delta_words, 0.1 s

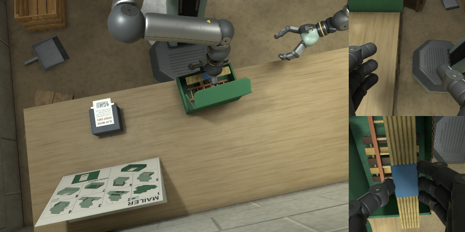R 148 1018 381, 0 100 0, -26 0 96, 26, tips 0 -24 145, 23 21 146, 0 21 147, -23 21 147. L 465 1032 514, -75 64 -14, -18 0 98, 78, tips 0 49 145, 23 -46 147, 0 -46 146, -23 -47 146. Base. Camera 2009, 0 98 20, 100 0 0

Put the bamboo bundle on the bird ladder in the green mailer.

R right 5 down 20 near 21 close 15t500517494i500490497m500490497r500490497 L right 1 down 1 tipaway 0 close 1t500500500i500500500m500500500r500500500 B500500500
